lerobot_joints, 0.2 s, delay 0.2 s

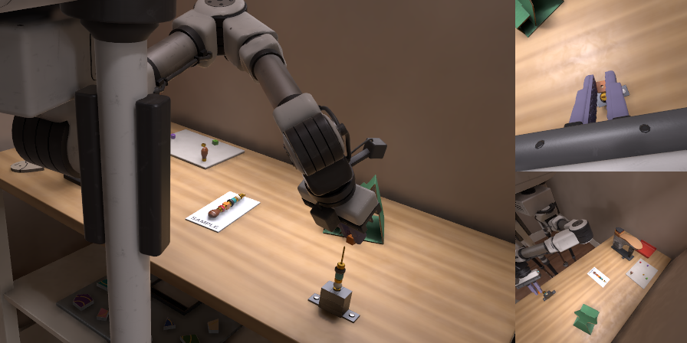R joints 10 108 93 138 112 92 -120, 415 -389 147, 51 -31 -80, -50 -86 1, 12. Torso joints 624. Base. Camera -351 -400 572, 89 20 -41, 26 -96 9
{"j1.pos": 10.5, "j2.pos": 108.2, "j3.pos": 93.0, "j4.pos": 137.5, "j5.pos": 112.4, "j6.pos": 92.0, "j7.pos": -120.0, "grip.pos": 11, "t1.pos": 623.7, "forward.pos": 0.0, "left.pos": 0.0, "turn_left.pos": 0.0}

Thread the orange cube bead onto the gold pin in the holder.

{"j1.pos": 10.5, "j2.pos": 108.1, "j3.pos": 93.0, "j4.pos": 139.5, "j5.pos": 112.4, "j6.pos": 92.8, "j7.pos": -121.9, "grip.pos": 0, "t1.pos": 623.7, "forward.pos": 0.0, "left.pos": 0.0, "turn_left.pos": 0.0}
